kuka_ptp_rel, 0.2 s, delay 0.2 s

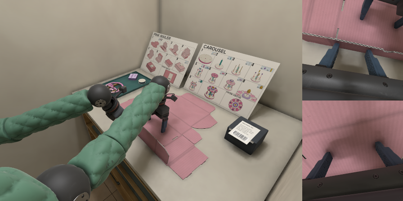R joints 31 -10 -25 61 7 -99 26, 795 94 16, -12 0 -99, 2 -100 0, 100. L joints 2 12 -20 108 1 -78 24, 684 160 60, 49 0 -87, 1 -100 0, 60. Torso joints 945. Base. Camera 429 -380 589, 48 66 -58, 80 -60 -3

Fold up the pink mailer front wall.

R: GRIP(99.9)
L: PTP_REL {A1 0.87, A2 -0.33, A3 -0.03, A4 -2.49, A5 0.07, A6 1.58, A7 -0.20}
